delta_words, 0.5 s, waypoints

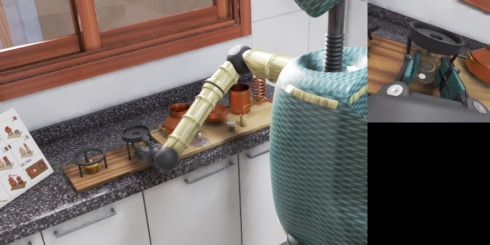R -249 911 1605, -48 26 84, 87 0 49, 43. Base. Camera 1896, -4 45 89, 100 9 0

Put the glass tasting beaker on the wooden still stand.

R left 22 down 1 away 39 close 4 B500500500
